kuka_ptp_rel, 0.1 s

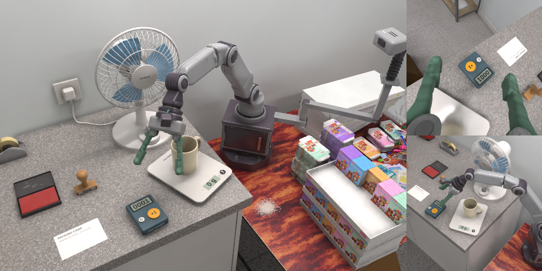R joints 18 32 58 14 49 160, 599 -149 165, 68 -3 -73, -4 -100 0, 100. Camera 1225 142 845, -74 -20 -65, -27 96 1

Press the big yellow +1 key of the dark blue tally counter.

PTP_REL {A1 0.03, A2 -0.20, A3 0.23, A4 0.03, A5 -0.02, A6 -0.04}
